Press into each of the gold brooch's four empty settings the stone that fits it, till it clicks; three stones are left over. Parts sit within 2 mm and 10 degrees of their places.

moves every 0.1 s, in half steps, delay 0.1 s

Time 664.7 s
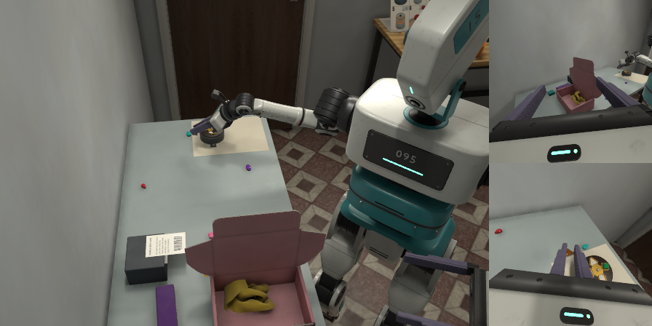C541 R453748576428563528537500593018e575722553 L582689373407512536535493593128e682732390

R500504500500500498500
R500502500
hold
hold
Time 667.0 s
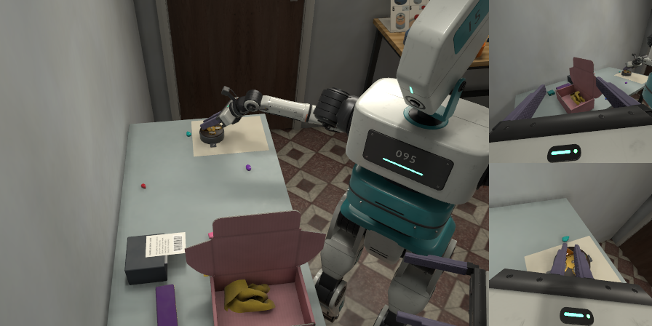C541 R460754593428563529538500593018e581718555 L582689373407512536535493593128e682732390

hold
R502510498
R500516498
R500520498
R500524498
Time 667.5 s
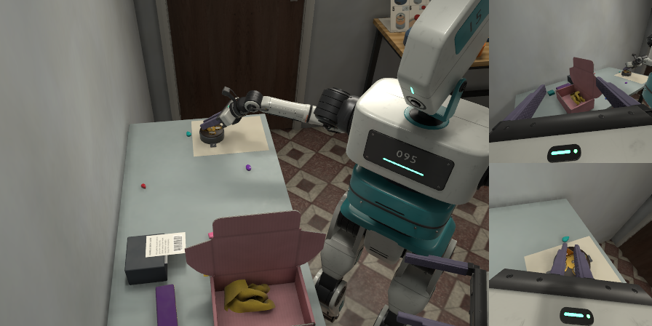C541 R460754593427562530538500593018e581719555 L582689373407512536535493593128e682732390

R500526498
R500528498
R500526498497500494500
hold
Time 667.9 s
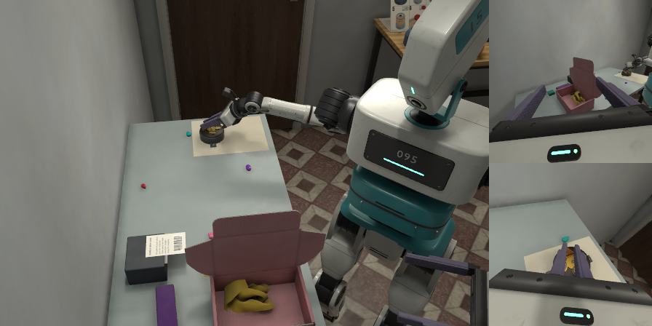C541 R460755593427561530538499593018e581719554 L582689373407512536535493593128e682732390

hold
R500516498
R500506498
R500500498
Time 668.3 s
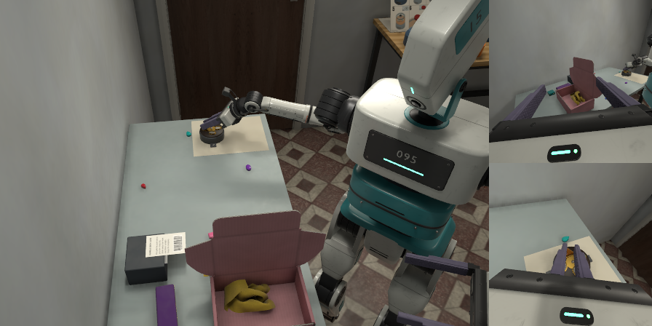C541 R460755593428563530538500593018e581719555 L582689373407512536535493593128e682732390

R500496498
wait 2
R500498498500500500510
R500500498500500500507
hold
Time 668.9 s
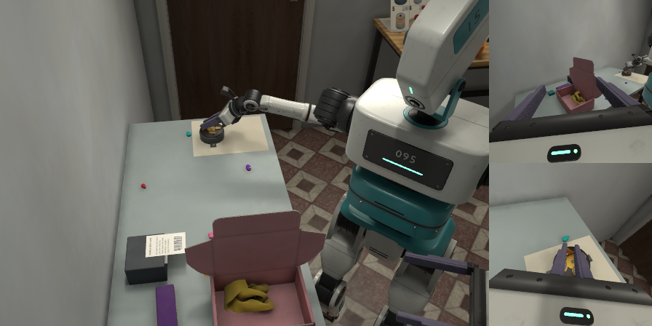C541 R460755593429564529538499593018e580718556 L581689373407512536535493593128e682732390

R500496498498498500529
R502484498
R500468498500500500500
R493448491500502500500
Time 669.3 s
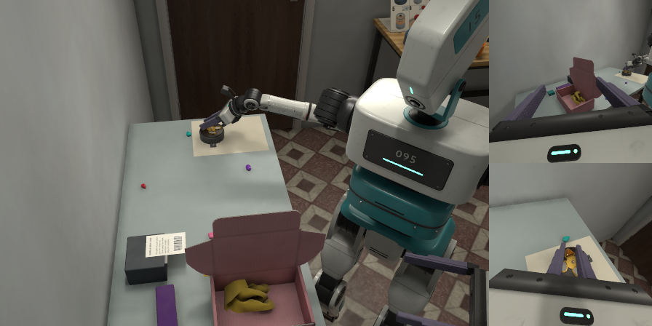C541 R460752593429564528537500593045e580717557 L582689373407512536535493593128e682732390

R486432479500504498500e477494512
R474428459498506496500e451506507
R462432442497508494500e429504511
R451442429497510492500
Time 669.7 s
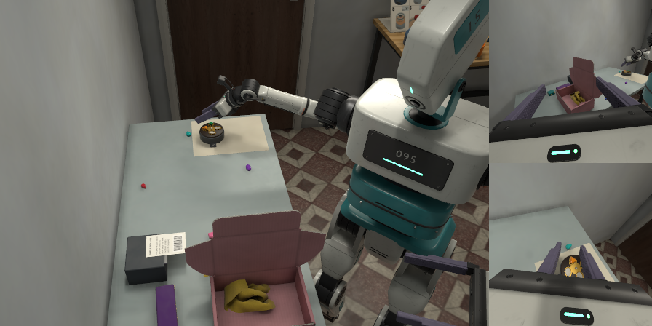C541 R457740588430565530539500592047e575717558 L582689373407512536535493593128e682732390

R445454422497510492500
R442468416495510491500e400474514
R440480414495512491500e395468508
R441492412495512491500
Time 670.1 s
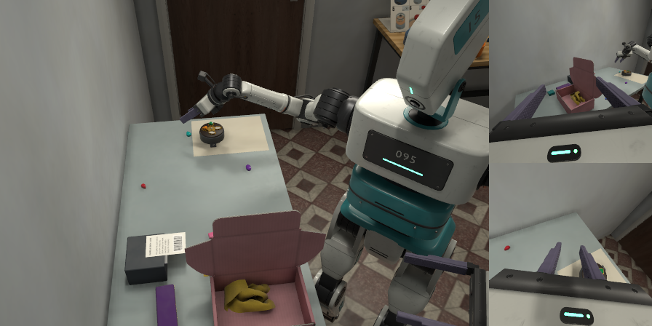C541 R444729569438571533547500588047e549712562 L582689373407512536535493593128e682732389

R439498409495512491500
R441506410495512491500e395460481
R441512412493510491500e403440486
R443524412493510491500e407432481
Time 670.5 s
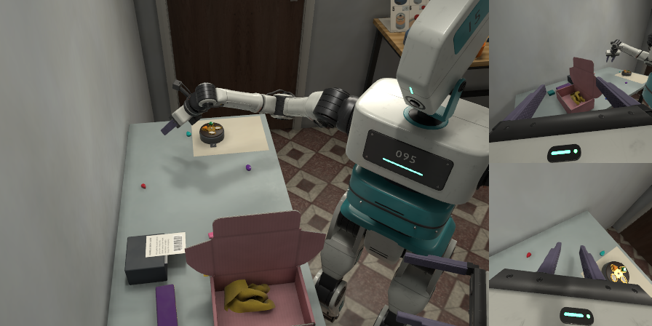C541 R432729552445575536555500584047e531706559 L581689373407512536535493593128e682732390

R443532412493510491500e411438467
R444544416493510493500e418448456
R449552423493508493500e428452453
R464552442494506495500e448460461
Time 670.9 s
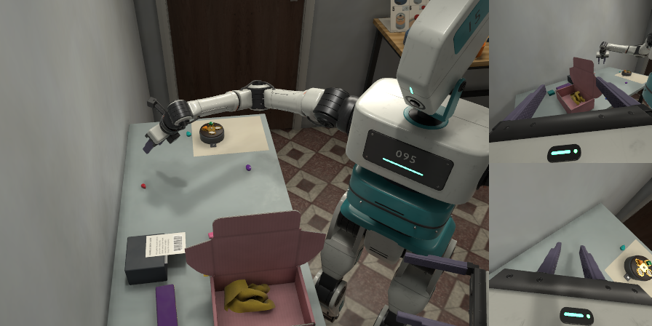C541 R419735533453580538562499579047e511693552 L581689373407512535535493593128e682732390

R474548459494502497500e467468473
R481548466494500497500e474476475
R483550472494502497500e477492472
R486556479496502500500e487524473
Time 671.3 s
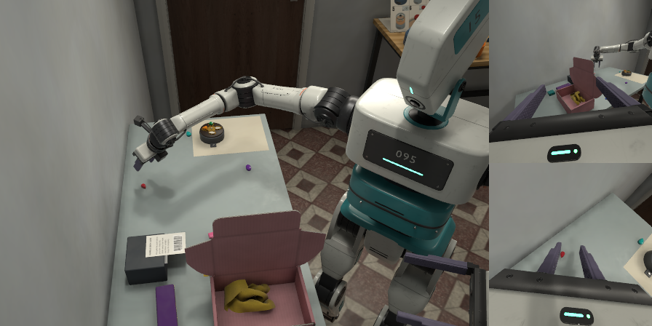C541 R413747523457582538565499576047e500684542 L582689373407512536535493593128e682732390

R490556483
R495544489
R499524494
R500510498
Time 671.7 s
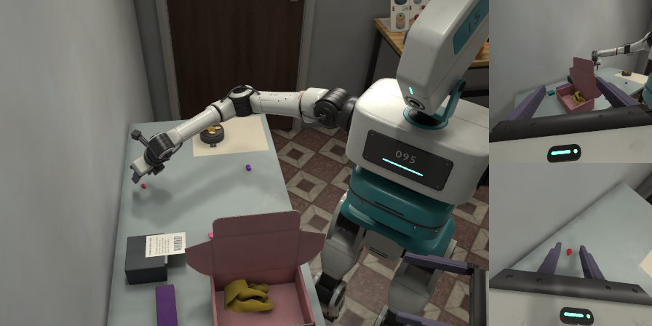C541 R411756521458583537566500575047e500690539 L581689373407512536535493593128e682732389

hold
hold
hold
R498508502502500502480
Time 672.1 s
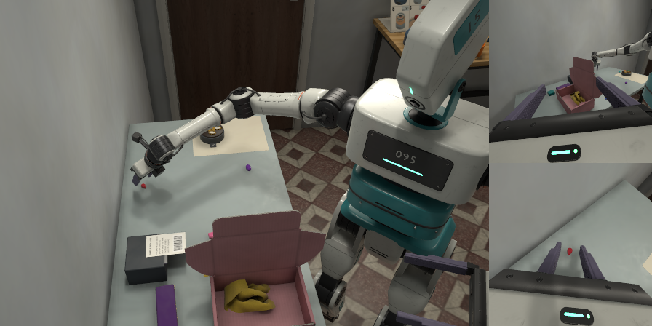C541 R411758521458583537566500575047e500691539 L582689373407512536535493593128e682732389

R496518504504500504500
R495526506507498507500
R493524507509498511500
R495524506509498511500
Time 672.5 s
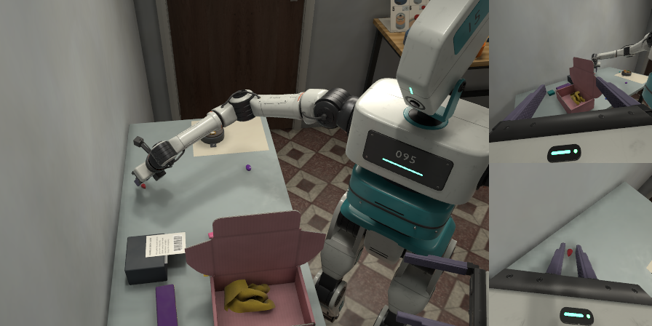C541 R410762522453579540565500576027e501694538 L582689373407512536535493593128e682732389

R496522502507498509500
R498520500505498507500
R498516500
hold
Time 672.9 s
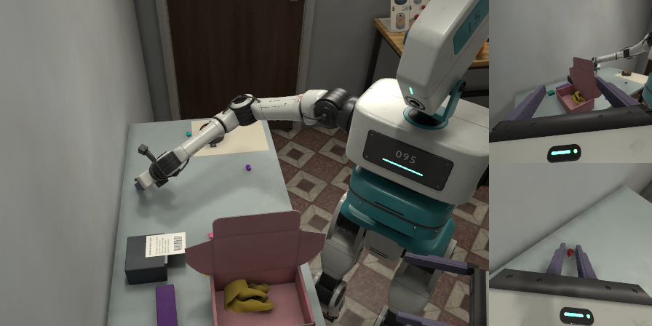C541 R409766522449574543564500577027e501696537 L581689373407512536535493593128e682732389

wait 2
R500498500
R502490498
hold
R500494500
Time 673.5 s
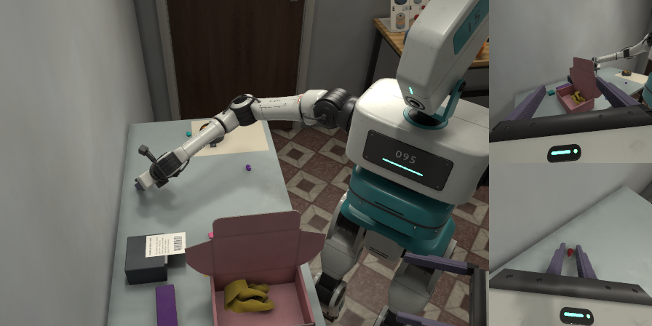C541 R409766522449574543564500577027e501696537 L581689373407512536535493593128e682732389

hold
R500500500500500500473
R500500500
hold
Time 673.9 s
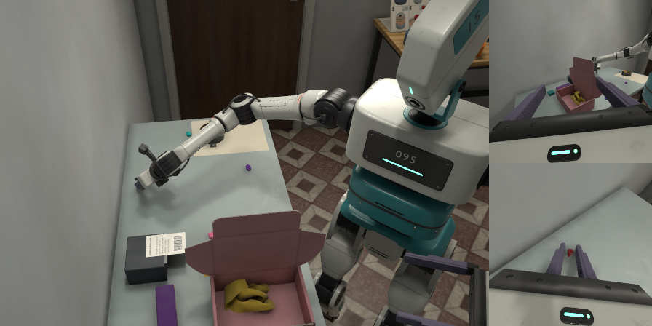C541 R409765522449574543564500577026e501696538 L582689373407512536535493593128e682732389

hold
hold
hold
R500496500
R500490500
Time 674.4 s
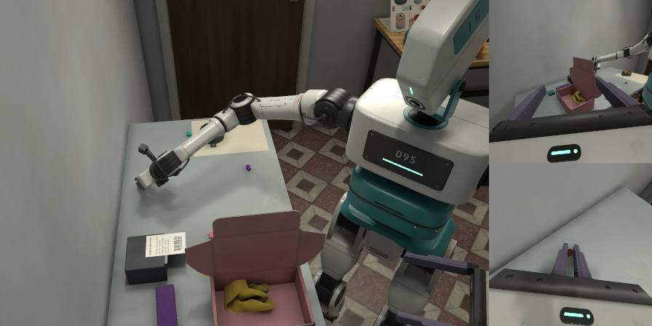C541 R409765522449574543564500577014e501696538 L582689373407512536535493593128e682732389

R500482500
R500472500
R500474500
hold
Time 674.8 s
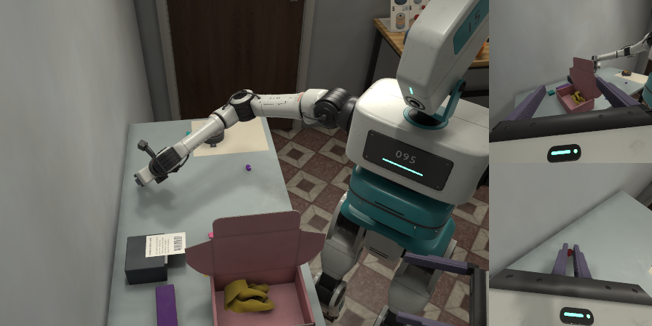C541 R409760522449574543564500577014e501693539 L581689373407512536535493593128e682732389

hold
hold
hold
R500484500
R502466502
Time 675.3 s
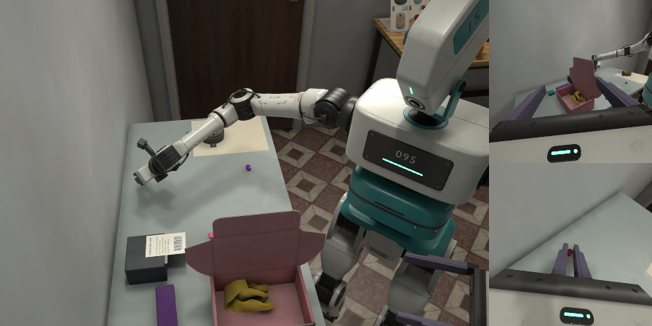C541 R409759522449574543564500577014e501692539 L582689373407512536535493593128e682732389

R504444504
R505430507e496438520
R508430505500496500500e504456522
R512440505500494498500
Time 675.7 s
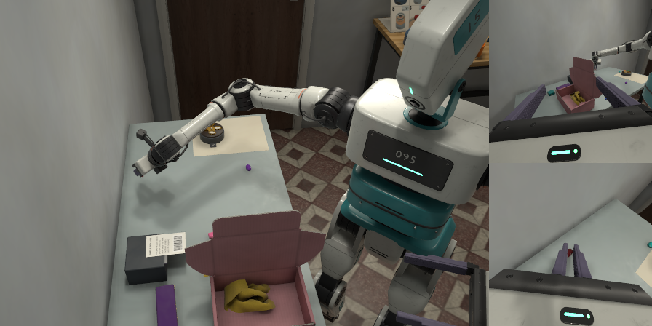C541 R410748523448574543564500577014e500683542 L581689373407512536535493593128e682732389

R513444509500496498500
R515434514500494500500
R524418521502490502500
R535410532502486500500
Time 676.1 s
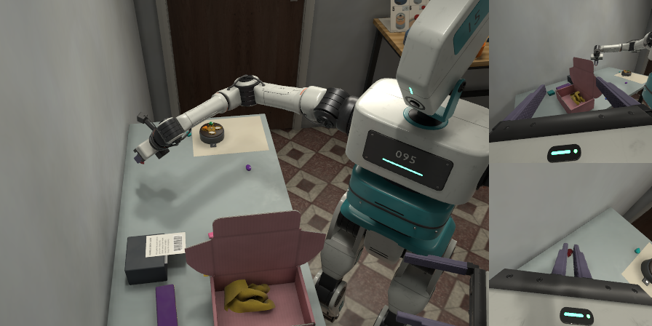C541 R413733525446575539559500581014e507688549 L581689373407512536535493593128e682732389

R544412539502482500500
R552422545500478500500
R559432550502476500500e559540530
R567442555502472500500e567530535
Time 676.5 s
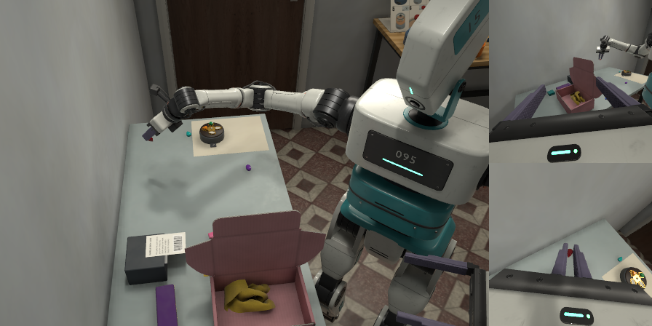C541 R424714533440575530546501589014e519698555 L581689373407512536535493593128e682732389

R573456558502470500500e575534532
R576470562500468498500
R576482562500466498500
R578496562500466498500
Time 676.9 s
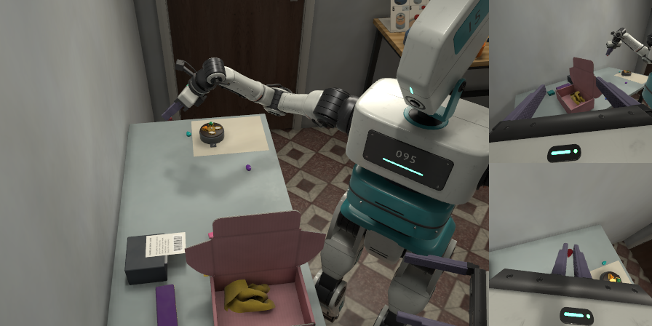C541 R440705546435574516524500597014e536707561 L582689373407512536535493593128e682732389

R578510562500466500500
R578524560500464500500
R575538558500466500500
R571552555500470498500
